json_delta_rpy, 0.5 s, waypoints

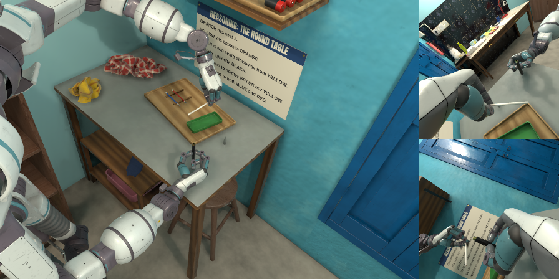R 570 193 105, 14 96 24, 99 -15 2, 0, tips 24 42 134, 27 68 136, 8 56 79. L 664 372 205, 8 3 -100, -38 92 0, 0, tips 20 -48 153, 25 -66 155, 8 -56 79. Base. Camera 368 -681 1110, 20 67 -72, 98 -20 8

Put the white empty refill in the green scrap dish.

{"right": {"position": {"x": 0.2, "y": -0.2, "z": 0.0}, "rotation": {"roll": 0.0, "pitch": -0.1, "yaw": 0.1}, "thumb": {"thumb_x": 1.9, "thumb_y": 10.0, "thumb_z": -4.0}, "index": {"index_x": 1.9, "index_y": -10.9, "index_z": -7.7}, "middle": {"middle_x": 0.0, "middle_y": 0.0, "middle_z": -0.1}}, "left": {"position": {"x": 42.3, "y": 77.4, "z": -63.8}, "rotation": {"roll": -9.9, "pitch": 22.6, "yaw": 5.2}, "thumb": {"thumb_x": 4.0, "thumb_y": -10.2, "thumb_z": -3.0}, "index": {"index_x": 1.2, "index_y": 8.4, "index_z": -3.0}, "middle": {"middle_x": 0.0, "middle_y": -0.1, "middle_z": 0.0}}, "base": {"forward": -0.1, "left": 0.0, "turn_left": 0.0}}
